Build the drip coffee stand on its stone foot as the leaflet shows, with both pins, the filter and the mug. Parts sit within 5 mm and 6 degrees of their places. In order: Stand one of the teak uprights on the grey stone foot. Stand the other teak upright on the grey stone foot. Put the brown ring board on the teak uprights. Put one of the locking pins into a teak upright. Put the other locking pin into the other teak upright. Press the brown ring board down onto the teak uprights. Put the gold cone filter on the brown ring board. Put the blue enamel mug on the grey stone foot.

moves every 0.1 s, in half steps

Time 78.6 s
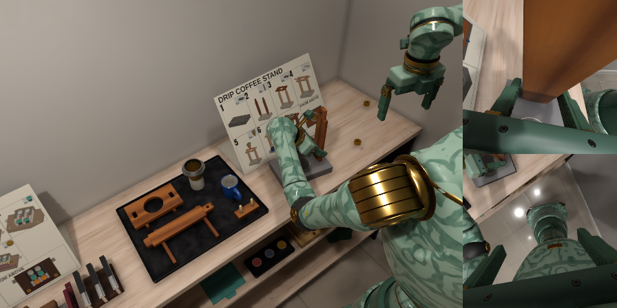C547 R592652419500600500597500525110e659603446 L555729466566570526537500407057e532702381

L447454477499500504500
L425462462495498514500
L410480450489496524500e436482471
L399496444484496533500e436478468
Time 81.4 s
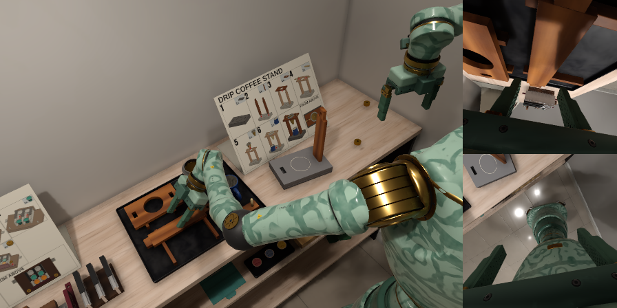C547 R592652419500600500597500525110e659603446 L431731399442571460557500418057e490677356

L463548476500502500500
L469538478
L473530482
L484518488
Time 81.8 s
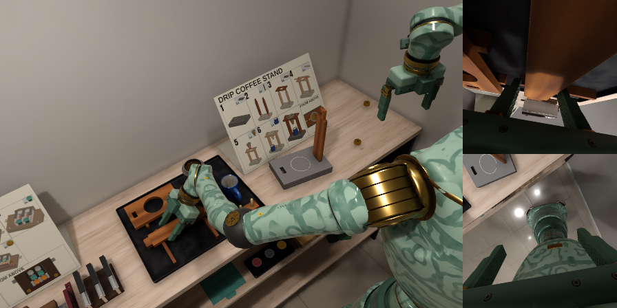C547 R592652419500600500597500525110e659603446 L424740395441570460556500417057e491677358

L495506496
L500500500
hold
hold
L500500500500500500460
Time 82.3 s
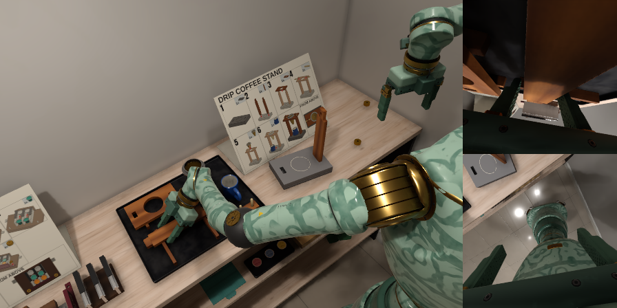C547 R592652419500600500597500525110e659603446 L423741394441571460556500417057e491678358

L498500499500500500460
L501500498500500500460
L501498498500500500490
L501498498500500500490
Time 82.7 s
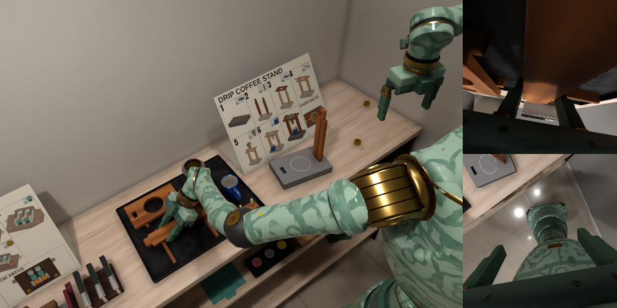C547 R592652419500600500597500525110e659603446 L423741394441571460556500417046e491678358

L500498500502500501490
hold
L500500500500500500500
hold
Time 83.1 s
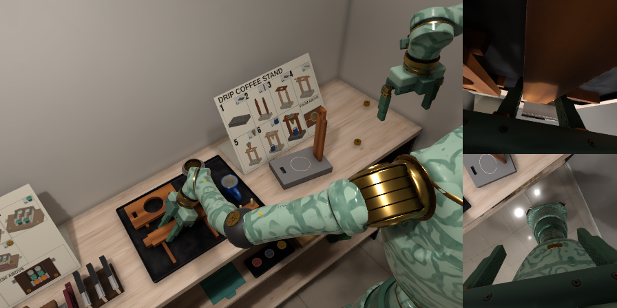C547 R592652419500600500597500525110e659603446 L423741394441570461556500417046e491678358

hold
hold
L501470498
L503438500501500498500
L517422508505500491500
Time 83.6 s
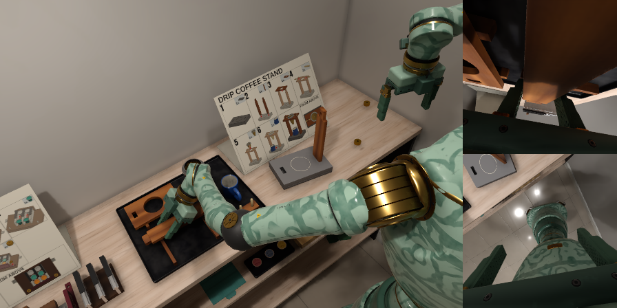C547 R592653419501600500597500525110e659603446 L423735394441571461556500417046e489675355

L537420518509500482500
L561428535515500471500
L582442548520502465500
L595456556522504459500
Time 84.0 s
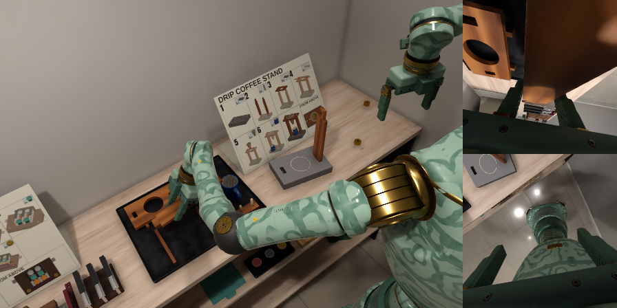C547 R592652419501600500597500525110e659603446 L435720402455584471554500416046e485670350

L600466560523504457500
L603472563523504457500
L607478565523504457500
L608480566523506457500
